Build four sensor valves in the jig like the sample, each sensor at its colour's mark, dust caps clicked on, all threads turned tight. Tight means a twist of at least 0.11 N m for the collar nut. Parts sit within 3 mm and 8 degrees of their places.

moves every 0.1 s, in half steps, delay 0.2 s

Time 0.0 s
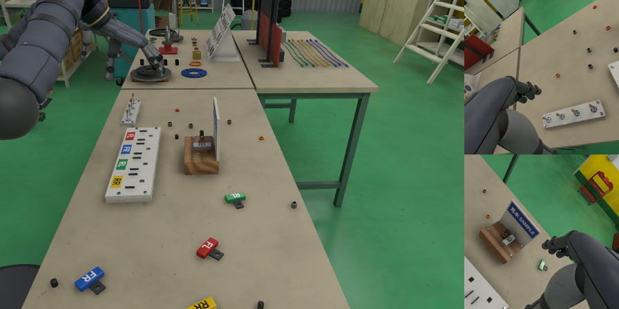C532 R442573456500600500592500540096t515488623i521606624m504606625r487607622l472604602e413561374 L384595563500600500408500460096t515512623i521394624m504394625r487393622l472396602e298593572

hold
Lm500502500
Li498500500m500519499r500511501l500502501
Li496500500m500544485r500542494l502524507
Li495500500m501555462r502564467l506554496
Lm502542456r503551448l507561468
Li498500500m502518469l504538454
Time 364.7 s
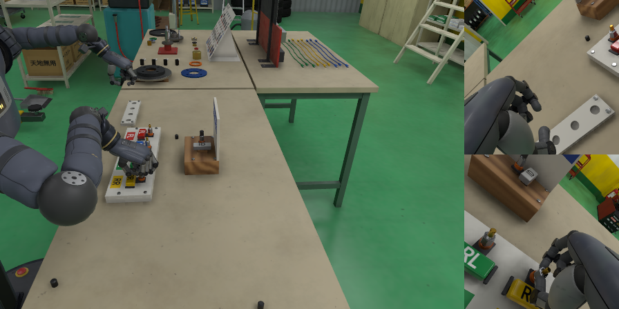C532 R440647452506600501599494515003t518534606i519558609m506545563r490543556l478542551e432600369 L399627572505600500400505502014t517473606i518433608m507456574r490460566l479461560e293587577

R501500498499458502500t500496501i500503500
R500500500499430502500t500496501i500504500
R502500501500408500500t499495500i499506499m500499504r500499502l500499501e472454419
R500500500500402500500t499498499i499504499m500500506r500498506l501498505
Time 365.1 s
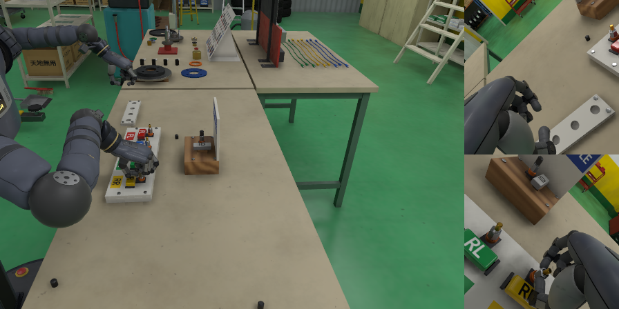C532 R440647452505600501593495536007t518531607i519561609m506545563r490543556l478542551e431597365 L399627572505600500400505502014t517473606i518433608m507456574r490460566l479461560e293588577

R500500500502406501500m500500506r500499504l501499504e482440449
R502500501502414501500t500501500m500500506r500497504l500500504
R503496502502426501500m500499505r500498504l500499504
R502498501502436501500l501499504e509450505
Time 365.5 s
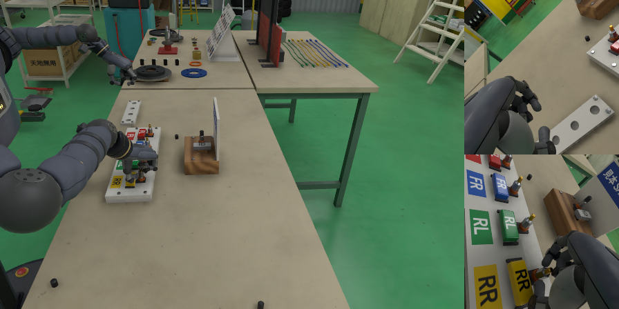C532 R440648452503600503549495587012t517528606i518566608m506544569r490542560l478540555e427587351 L399626572506600500400506502014t517473606i518433608m507456574r490460566l479461560e293587577

R502498501502440501500m500500502
R503498502502440501500r500500502
R501500503502438501500l500500501
R499500502500436500500r500501501
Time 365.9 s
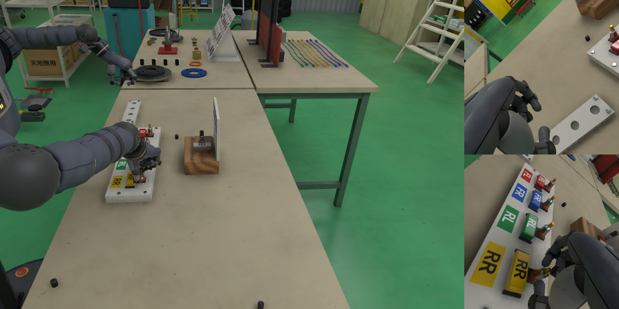C532 R441647453501600505498495600011t517528606i518566608m506543574r490539565l479539559e429576352 L399626572506600500400506502014t517473606i518433608m507456574r490460566l479461560e293587577

R497500501499430502500r500501501e519522538
R497500501499414502500
R498498503500398500500
R498500503502392501500e535516596
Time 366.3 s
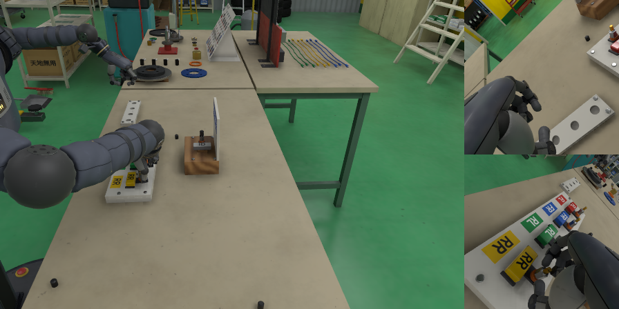C532 R440647453498600504456495590011t517529606i518566608m506544574r490540566l479539560e431580357 L399626572505600501400505502014t517473606i518433608m507456574r490460566l479461560e293588577

R496500502499392502500
R497500501498392499500
R497500501498396499500e517500599
R498500499498414499500
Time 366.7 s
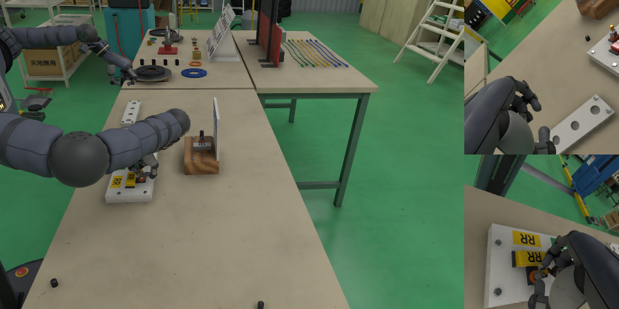C532 R440647453495600502406494532011t517529606i518566608m506544574r490540566l479539560e438583375 L399627572505600501400505502014t517473606i518433608m507456574r490460566l479461560e293587577

R499500497497438498500
R499502497497468498500e503492530
R501502498498490499500
hold
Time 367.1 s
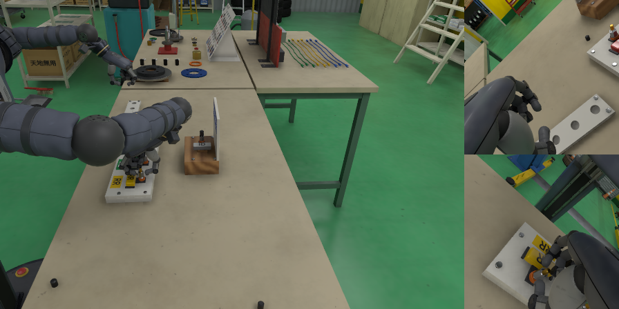C532 R439647453495600499403495477011t517529606i518566608m506544574r490540566l479539560e440584391 L399627572505600500400505502014t517473606i518433608m507456574r490460566l479461560e293587577

hold
Rt500505500i500495500
R500500500500502500500
Ri500495500
R500500500500504500500i501495500
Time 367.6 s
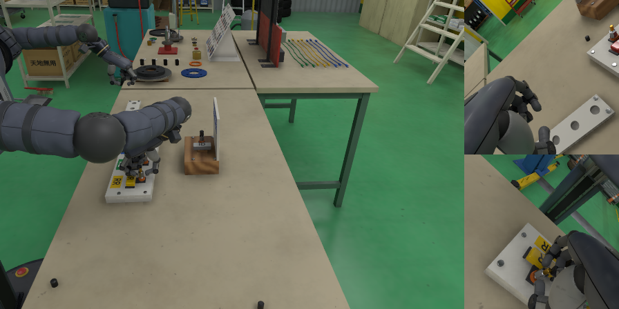C532 R439647453495600498403495476010t517529606i517565608m506544574r490540566l479539560e440583393 L399626572506600500400505502014t517473606i518433608m507456574r490460566l479461560e293588577

R500500500500522500500t500501500i501495500
R500500500500548500500t500497500i500499500
R501500498500578500500t501501498i501497498m500500499r500500499l500500499e491502427
R501500498500598500500t501506496i501495496m500500497r500500497l501500497
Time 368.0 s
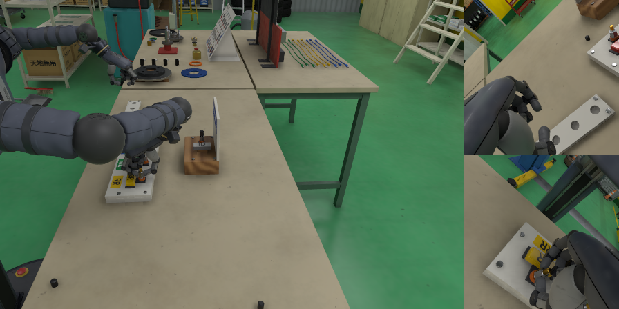C532 R439647453495600499402494483003t517533607i518559608m506544574r490540566l479539560e440583391 L399627572505600500400505502014t517473606i518433608m507456574r490460566l479461560e293588577

R504500498502606501500t501509496i501493496e478498398
R504500498503608499500i501493496m500500497r500500497
R501498498501608498500t501508497i502490496m500500497r500500497l501500497e465484396
R501500498501606498500m500500497
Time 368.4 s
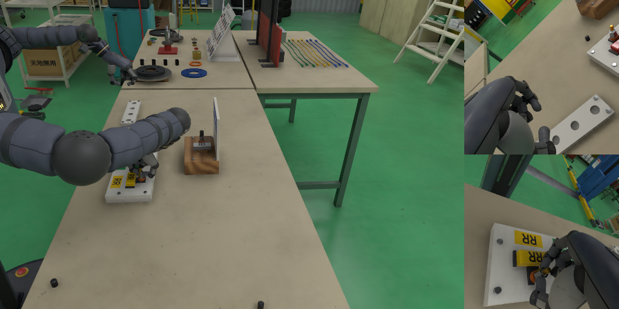C532 R440648453495600502412495547003t518533605i518559608m506544571r490540564l479539557e437584374 L399627572505600500400505502014t517473606i518433608m507456574r490460566l479461560e293587577

R501500498503590499500m500500497r500500497e474466439
R501500498503570499500t501509496i501490495m500500497r500500497l500500498e484454462
R499500497500560500500
R499500497500558500500m500500497r500501497l500501498
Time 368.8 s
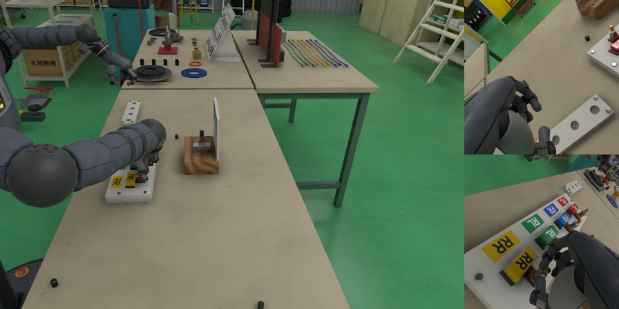C532 R440647453498600504467495594003t518533606i520559609m506544568r490540561l479539555e431579357 L399626572505600500400505502014t517473606i518433608m507456574r490460566l479461560e293587577

R498500499500556500500e491498480
R497500498502554501500e486536477 Le500498500
R498502499500554500500m500501498r499501499l500501499e485560479
R498502499500560500500e483576485
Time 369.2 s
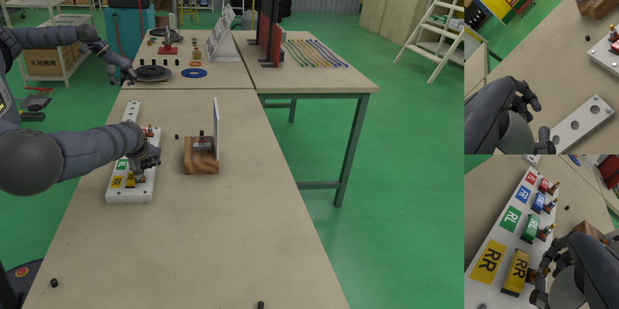C532 R441647453501600505509495600003t518533606i519558609m506544564r491541557l479540552e429573353 L399627572505600500400505502014t517473606i518433608m507456574r490460566l479461560e293588577

R499502497498578499500e486594501
R499502497498594499500i501491494r500502499l500501499
R501502498501606498500
R500500500501604498500
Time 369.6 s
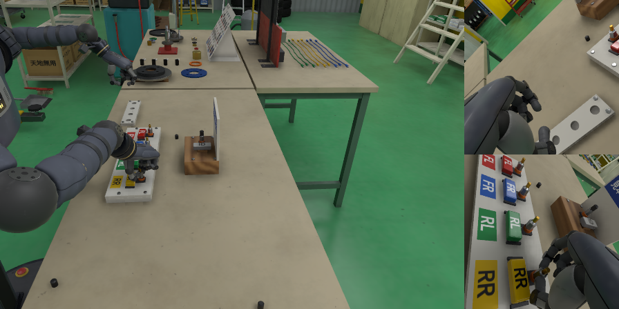C532 R440647453502600504552495585003t518533606i519559609m506545563r490541557l479541551e426588350 L399627572505600500400505502014t517473606i518433608m507456574r490460566l479461560e293587577

R498500499498588499500e529540583
R498500499498566499500e525518574
R498500499497536498500
hold
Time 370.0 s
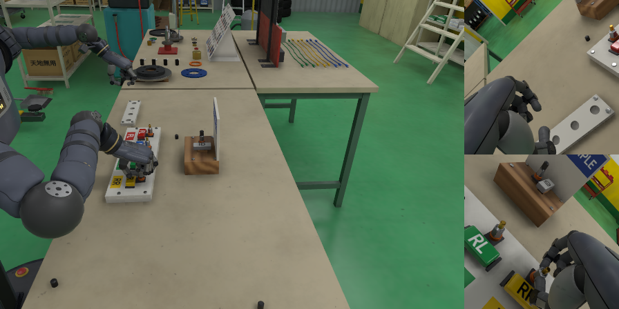C532 R440647452505600503595494530003t518533606i519558608m506545562r490543556l478542551e430600363 L399626572505600500400505502014t517473606i518433608m507456574r490460566l479461560e293587577

R501500498497502501500
hold
R500500500
Rt500506497i501493496
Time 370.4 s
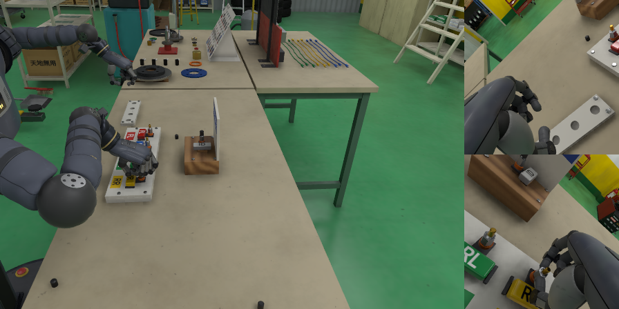C532 R440647452506600501599494515003t518534606i519558608m506545562r490543556l478542551e431601369 L399626572505600500400505502014t517473606i518433608m507456574r490460566l479461560e293587577

Rt500502499i500498499
R500500500500494500500t500499500i500501500
R500500500500472500500t500497501i500502500
R500500500500448500500t500496501i500503500
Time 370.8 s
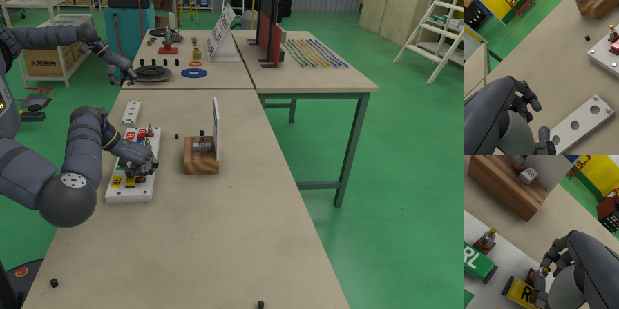C532 R440647452506600501599494515003t518534606i518558608m506545562r490543556l478542551e431601369 L399627572505600500400505502014t517473606i518433608m507456574r490460566l479461560e293587577

R501500498499422502500t500495500i500505500m500500501e478458421
R501500498499404502500i499505500m500499505r500499502l500499501
R500500500502402501500t499499499m500498507r500498506l501498505e476442432
R499500502502408501500t499500500m500498508r500498504l500498504e489432456
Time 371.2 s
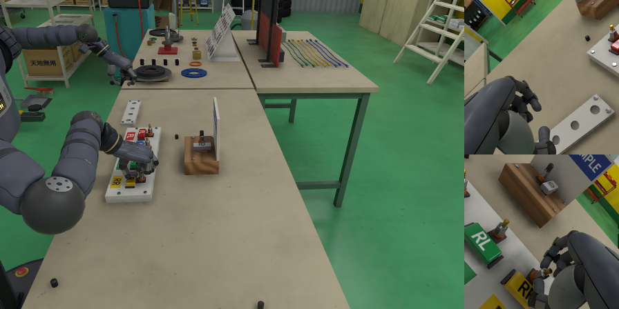C532 R440648452505600502583495556010t519529607i518563608m506545563r490543556l478542551e427593355 L399627572505600500400505502014t517473606i518433608m507456574r490460566l479461560e293587577

R502498501502418501500m500500506r500497504l501499506
R503498502502430501500i500500499m500501504r500499505
R502498501502436501500m500501503l501500504
R502498501502438501500l500500502
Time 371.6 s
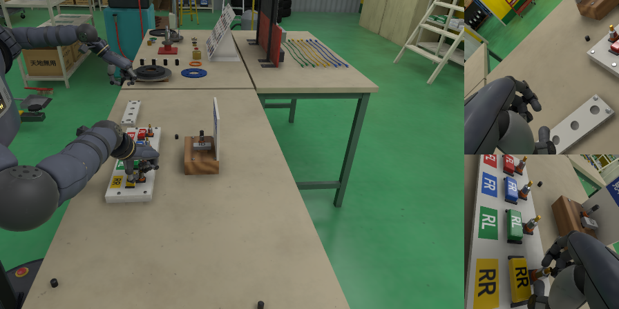C532 R440648453503600504538496592011t518528606i517565608m506543571r490540561l478540555e426583350 L399626572506600500400506502014t517473606i518433608m507456574r490460566l479461560e293587577

R502498501502436501500r500500502
R501500503502434501500r500500501e515508526
R499500502502434501500
R499500502500420500500
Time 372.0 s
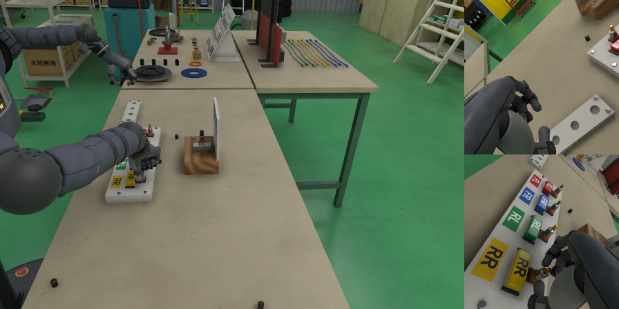C532 R441647453500600505493495600012t518528606i517565607m506543574r490540565l479539559e428579352 L399626572506600500400506502014t517473606i518433608m507456574r490460566l479461560e293587577

R496500502499402502500
R498500503499394502500e535516589
R498500503500392500500
R497500501500390500500e528500604
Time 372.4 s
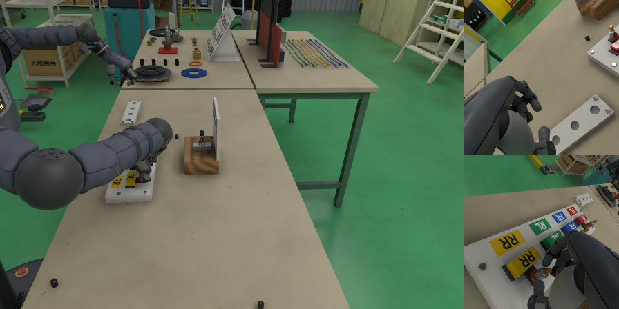C532 R440647453497600504438495579012t518528606i517565607m506543574r490540566l479539559e433584362 L399626572506600501400506502014t517473606i518433608m507456574r490460566l479461560e293588577

R496500500497392501500
R498500499498408499500
R500500500498428499500e508492568
R501500498497456498500
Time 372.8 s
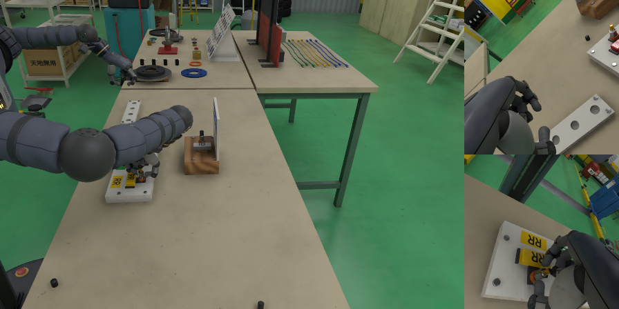C532 R439647453494600501401494511012t518528606i517565607m506543574r490540566l479539559e439585383 L399627572505600500400505502014t517473606i518433608m507456574r490460566l479461560e293587577

hold
hold
Rt500503500i500498500
Rt500505500i501495500
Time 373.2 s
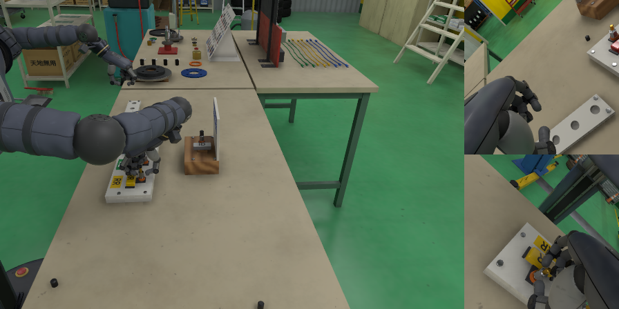C532 R439647453494600498403494476012t518528606i517565607m506543574r490540566l479539559e440584393 L399627572505600500400505502014t517473606i518433608m507456574r490460566l479461560e293587577

hold
R498500499500504500500t500503500i501495500
R498500499500524500500t500502500i500495500
R501500498502550501500i500495500
